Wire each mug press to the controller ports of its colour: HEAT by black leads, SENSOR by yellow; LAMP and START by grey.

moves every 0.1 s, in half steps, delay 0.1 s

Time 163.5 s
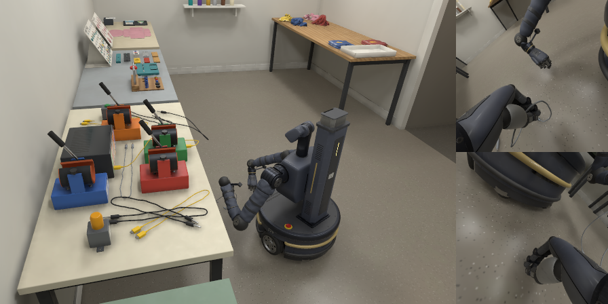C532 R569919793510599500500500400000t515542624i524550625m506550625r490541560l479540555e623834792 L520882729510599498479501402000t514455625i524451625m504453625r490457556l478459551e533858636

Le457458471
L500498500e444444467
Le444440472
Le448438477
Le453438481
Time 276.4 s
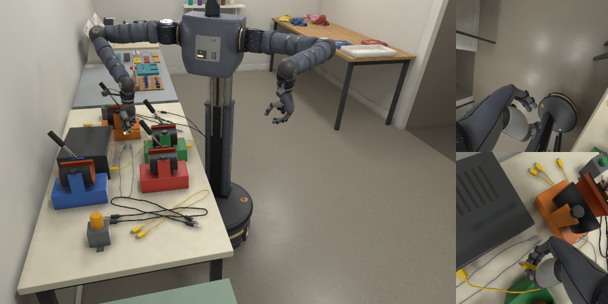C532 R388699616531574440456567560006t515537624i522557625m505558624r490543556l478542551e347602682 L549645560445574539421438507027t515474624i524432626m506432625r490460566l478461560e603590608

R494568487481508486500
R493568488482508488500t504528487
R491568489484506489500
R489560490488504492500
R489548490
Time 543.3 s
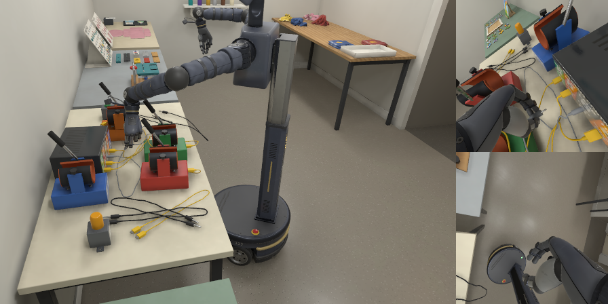C532 R467645794506574433534562571028t515525625i524568625m506569625r490540566l478539560e536596816 L395700591486597517480480596007t516464624i524443625m507442625r490458556l478458551e458613567

hold
hold
hold
hold
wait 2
L486506504
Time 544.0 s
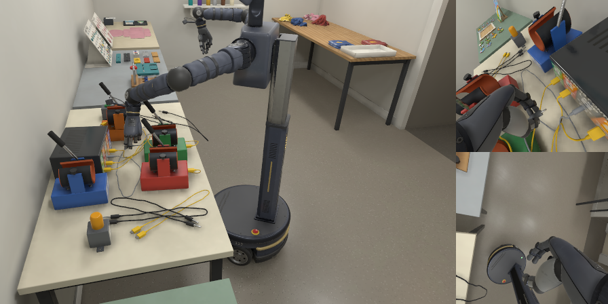C532 R467645794506574433534562571028t515525625i524568625m506569625r490540566l478539560e536596816 L396700590486597519484479596007t516464624i524443625m507442625r490458556l478458551e459612567

L469510509499500498500
L455514513
L448516516499498498500
L445516515
L444514511t503482494r500499500
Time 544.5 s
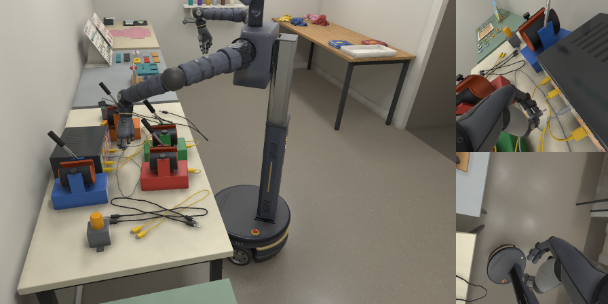C532 R467645794506574433534562571028t515525625i524568625m506569625r490540566l478539560e536596816 L385703593488598518483480596007t515464624i524443625m507442625r490458556l478458551e452615574

L452510505500500500500
L465504500
L480500498
L490498498500500500500
L493498499
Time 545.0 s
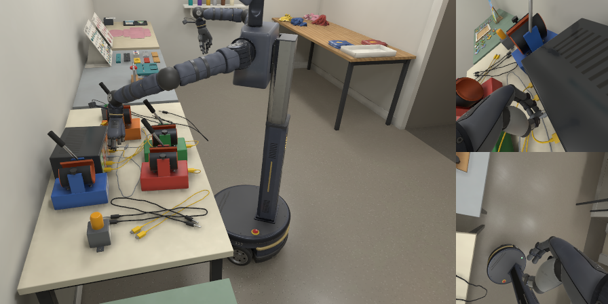C532 R467645794506574433534562571028t515525625i524568625m506569625r490540566l478539560e536596816 L376705593488598518483480596007t516464624i524443625m507443625r490457556l478458551e446619584

L488500498
hold
hold
hold
hold
L492500497t503479492i497511496m498511495
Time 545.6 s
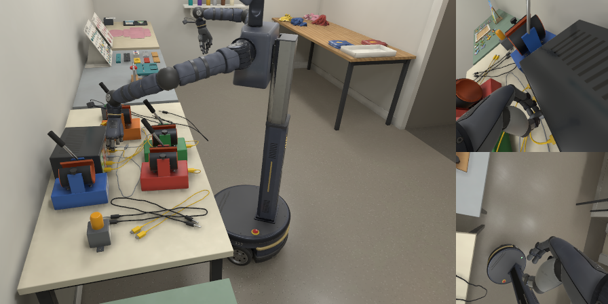C532 R467645794506574433534562571028t515525625i524568625m506569625r490540566l478539560e536596816 L374705593488598518483480596007t516464624i524443625m507443625r490457556l478458551e445619586

L486500497500498500500t503478491
L482500499500496500500
L481500497
L486500497
hold
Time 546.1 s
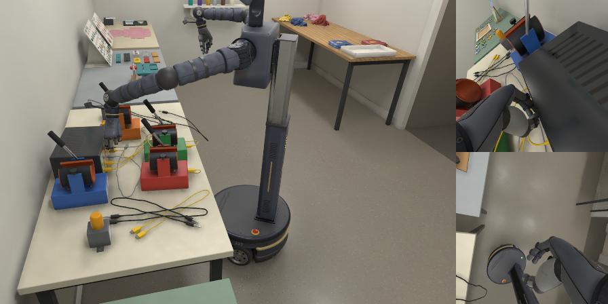C532 R467645795506574433534562571028t515525625i524568625m506569625r490540566l478539560e536596816 L372705593488598518481480596006t513464624i523443625m505443625r490457556l478458551e444620589

hold
hold
Lt506483494i499508497m500509496
L496500500501504502500t502494498i500503499m500503498
Lt500501500i500499500m500499500
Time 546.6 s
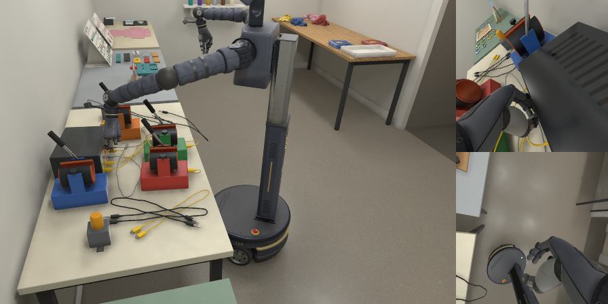C532 R467645794506574433534562571028t515525625i524568625m506569625r490540566l478539560e536596816 L372705593488598518481480596006t513464624i523444625m505443625r490457556l478458551e443620589

L496500500t500502500i500498500m500498500
L499500503t500503500i500497500m500496500
L503500503t500504500i500496500m500496500
L514502503499494498500t501505500i500494500m501495500r500502503l500501504
L524504505499488498500t502504500i500494500m501496500r500502506l500501503
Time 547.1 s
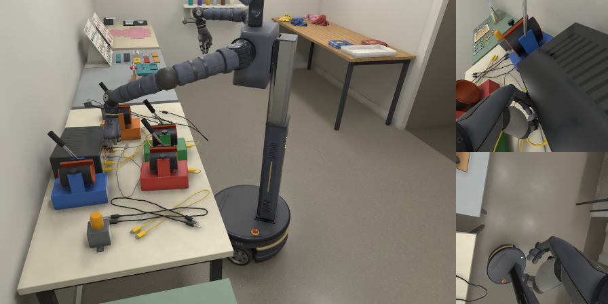C532 R467645794506574433534562571028t515525625i524568625m506569625r490540566l478539560e536596816 L372705593488598519482479596015t512469624i523439625m505438625r490457556l478458551e444620588

L534508507499482498500i500496500r500501504l501502506e501492493
L538510507500476496500t502495500i500504500m501504500r500501507l501502506e502494495
L532506508502474495500t501495500i500504500
L522504506500476496500i500504500
L510502502501486497500t500497500i500504500m500505500
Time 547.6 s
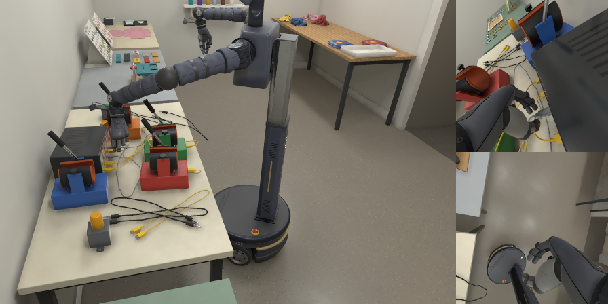C532 R467645794506574433534562571028t515525625i524568625m506569625r490540566l478539560e536596816 L380707595487598516463480591014t515468624i523438625m506439625r490460565l479461559e445619586

Lt500497500i500504500m500505500
L497500499i500504500m500505500
L497500499500500500500t500497500i500504500m500505500
L496500502t500497500i500504500m500505500
L496500502t500497500i500505500m500505500
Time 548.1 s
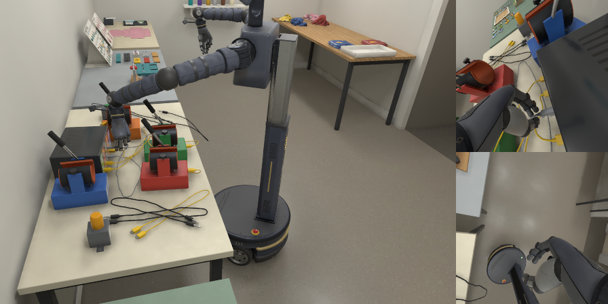C532 R467645794506574433534562571028t515525625i524568625m506569625r490540566l478539560e536596816 L381707595487598516459480589005t515464624i523443625m506445625r490460566l479461559e444620587

L493500499t500496500i500505500m500506500
L489498496i500505500m500506499
L488498497t501495500i500500499
L485496496t501494500i500500499
L481496497t501493500
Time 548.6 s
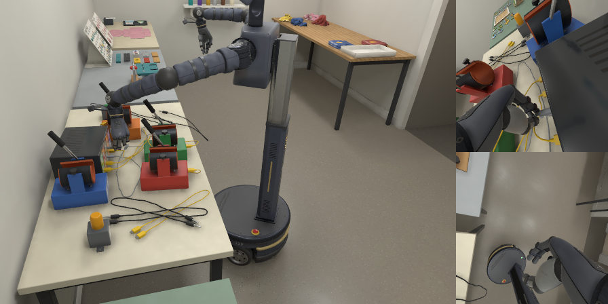C532 R467645794506574433534562571028t515525625i524568625m506569625r490540566l478539560e536596816 L379707595488598516459480589000t514462625i524447626m507451626r490460566l479461559e443620589

L481496497t500492499
L481496497
L481496495t501488496i498506498m499506497r500500499
Lt502480491i497511496m498510494r500500497l501499498
L488496497t503474488i497514495m498513493
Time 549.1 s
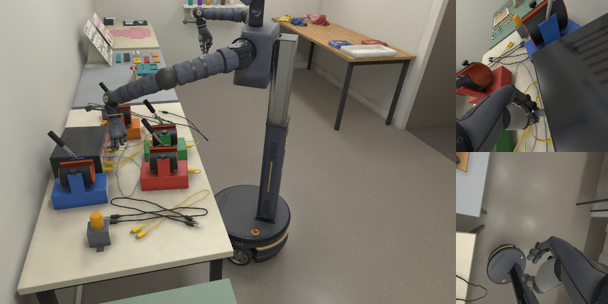C532 R467645795505574433534562571028t515525625i524568625m506569625r490540566l478539560e536596816 L377707594488598516459481589000t514460626i524445626m507451626r490460566l479461559e442621591

L492496497i497513495r500500497l501500497
L497496499r500500497l500500497
L497496499
Lr500500497l500500498
Lr500499497l500499498
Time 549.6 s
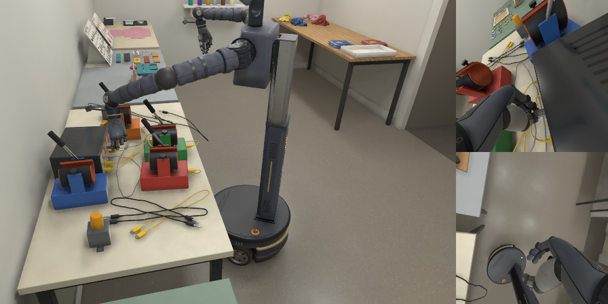C532 R467645794506574433534562571028t515525625i524568625m506569625r490540566l478539560e536596816 L377707594488598516459480589000t514458625i524446626m505452625r490460561l479461555e443621591

hold
Lr500499498l500499498
L493496499
L490496498r500499498l500499498
L488496497
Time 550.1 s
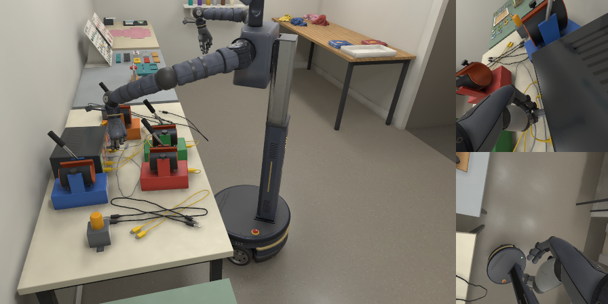C532 R467645794506574433534562571028t515525625i524568625m506569625r490540566l478539560e536596816 L377707594488598516459480589000t513458625i524446626m505452625r490459558l478459552e443621591

L485496496
L485498496r499499499
L485500496
hold
L486498493
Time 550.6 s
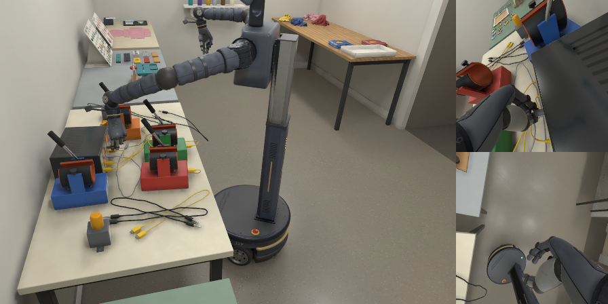C532 R468645795505574433534562571028t515525625i524568625m506569625r490540566l478539560e536596816 L377707594488598516459481589000t513458625i524446626m505452625r489458556l478459551e442622592

L487496490
L488494492
L486492493
L487490495
L486490497
L486492497
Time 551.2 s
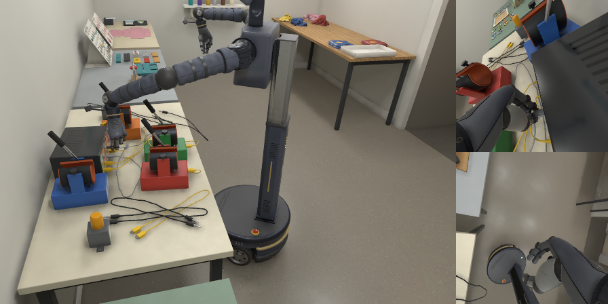C532 R467645795505574433534562571028t515525625i524568625m506569625r490540566l478539560e536596816 L377707594489598516459481589000t513458625i524446626m505452625r489458556l478459551e442621592

L485492500
L485494500
L485496500
L487498499
L486500497
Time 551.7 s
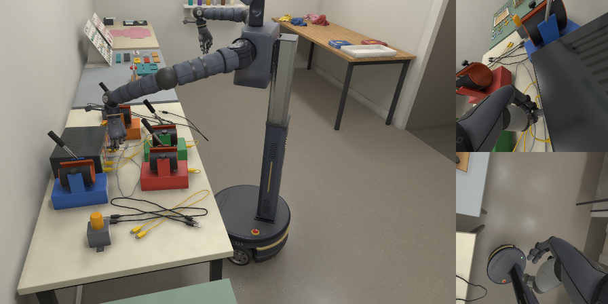C532 R467645794505574433534562571028t515525625i524568625m506569625r490540566l478539560e536596816 L377707594488598516459481589000t513458624i524446626m505452625r489458556l478459551e442621592

hold
L493496499
L499494498
L500496496
L499494498
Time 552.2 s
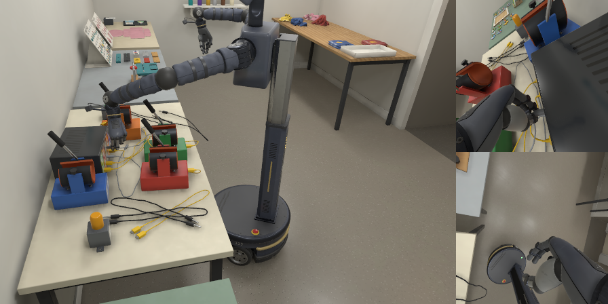C532 R467645794506574433534562571028t515525625i524568625m506569625r490540566l478539560e536596816 L377707594488598516459480589000t513458625i524446626m505452625r489458556l478459551e443621591

hold
hold
L500496500t504476490r500499500
L504496498t503484494i498507497m500505496r500500502l500501501
L504496500t502500498i499497499m501493499r501502506l500501503
L506496499t501511500i501491500m501485500l501502507
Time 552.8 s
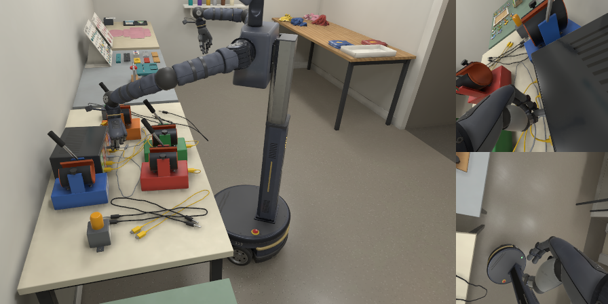C532 R467645794506574433534562571028t515525625i524568625m506569625r490540566l478539560e536596816 L377707594488598516459480589000t514458625i524446626m506452625r490457556l478459551e443621590

L511494500t501514500i500491499m500485500r500502507
L513494501t501514501
L516498502t500506500i500497500r500500504l500500502
L516498502t500501500m500499500l500500502
L512498502
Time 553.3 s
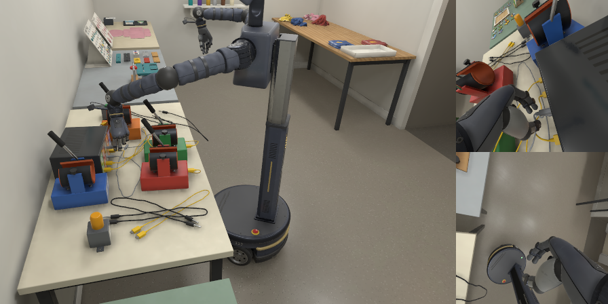C532 R467645794506574433534562571028t515525625i524568625m506569625r490540566l478539560e536596816 L380706594487598516459480589021t515472624i524436625m506436625r490460565l478461559e445619586

L505500502
Lt500499500
Lt500496500i500504500m500504500
Lt500495500i500505500
Li500505500m500504500
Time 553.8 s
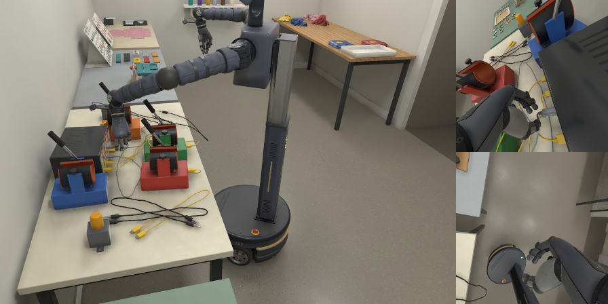C532 R467645794506574433534562571028t515525625i524568625m506569625r490540566l478539560e536596816 L381706595487598516459480589016t515469624i524438625m506437625r490460566l478461560e445619586

Lt500496500i500505500m500505500
Lt500496500i500505500
Lt500495500i500506500m500505500
Lt500495500i500506500m500505500
Lt500494500i500506500m500505500
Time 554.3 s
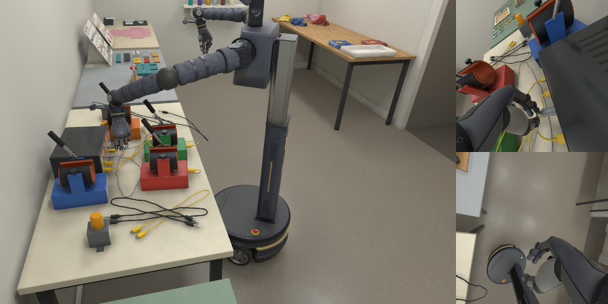C532 R467645794506574433534562571028t515525625i524568625m506569625r490540566l478539560e536596816 L381706595487598516459480589003t515464625i524446626m506445625r490460566l478461560e445619586

Lt500494499i499506499m500505500
Lt500492499i499502499m500505500
Lt500492499m500505500
Lm500504500
Lt500494499i499503499m500502499
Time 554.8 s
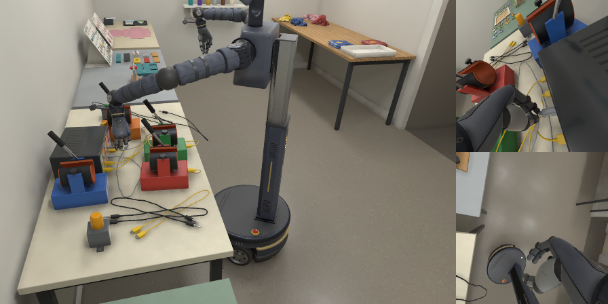C532 R467645794506574433534562571028t515525625i524568625m506569625r490540566l478539560e536596816 L381706595487598516459480589000t515459625i525446626m506450626r490460566l478461560e445619586

Lt501491497i498508498m499505497r500500499l500500499
Lt501487495i498510497m499507496r500500497l501500497
hold
Lr500500497l501499497
L497500499r500500497l501500497
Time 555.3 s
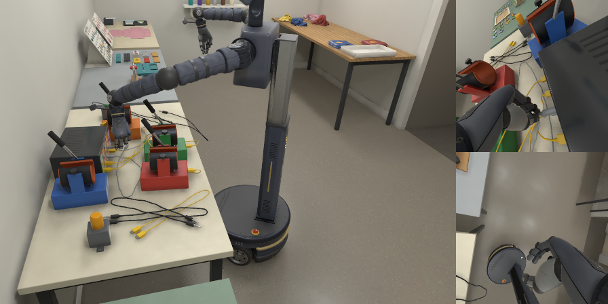C532 R467645794506574433534562571028t515525625i524568625m506569625r490540566l478539560e536596816 L381706595487598516459480589000t515458625i525449626m506452626r490460563l479461557e445619586

hold
L496500500t501485495i497508497m499507497r500500497l500500498
Lt501483494i497509497m499508496r500500497l500500498
L496500500t502481492i497510496m499509495l500500498
L494500501t502479491i497511495m500509494r500499497l500499498
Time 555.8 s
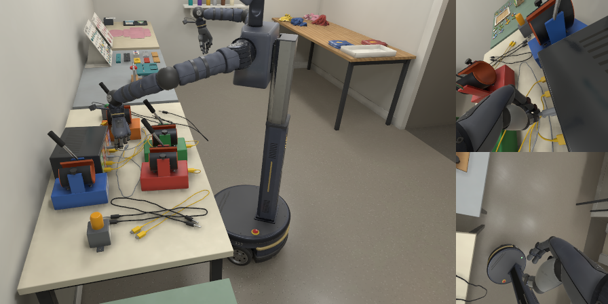C532 R467645794506574433534562571028t515525625i524568625m506569625r490540566l478539560e536596816 L381706595488598516459480589000t515457625i524449626m505452626r491460559l479460554e445619586

Lt503477490i496512495m500511494
Lt502477490m499511494l500499499
Lr499499499l500499499
Lt502478490
Li497513495r499499499
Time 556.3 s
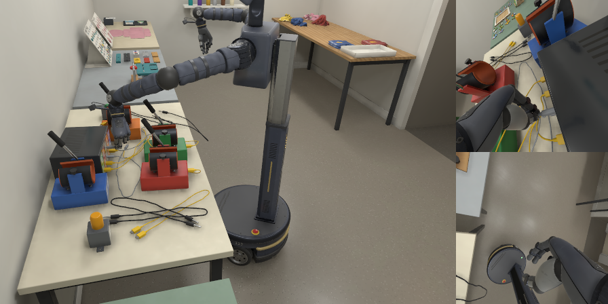C532 R467645794506574433534562571028t515525625i524568625m506569625r490540566l478539560e536596816 L381706595488598516459480589000t516456624i523449626m507453625r490459557l479459551e445619586

L490500498r500498499
L486500497t501477490
L481500497
L479500496
L474500496
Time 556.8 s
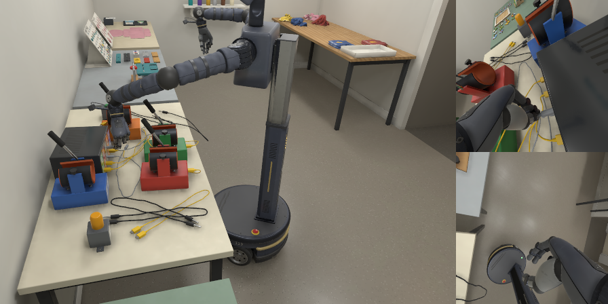C532 R468645795505574433534562571028t515525625i524568625m506569625r490540566l478539560e536596816 L380706595488598516459481589000t516456625i524450626m507454625r490457556l478459551e444620588

L470500496
L475498498
L476496500
hold
hold
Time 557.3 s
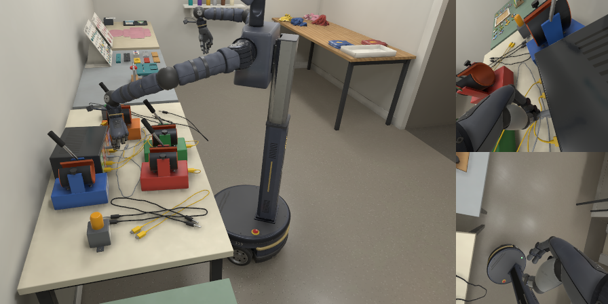C532 R468645794505574433534562571028t515525625i524568625m506569625r490540566l478539560e536596816 L379706594489598516459481589000t516455624i524450626m507454625r490457556l478459551e443621590

hold
R494502501 L493496503t501480491i497511496m498508495
L507496506t500493496i499501498m499498498r500502504l501501503
L506498504t499510499i501490500m500487500r500504505l501502507
R497500499 L503498503t498517500i500485500m501481501r500502509l500501505
L503496501t498520501i500484500r500501506l500501503
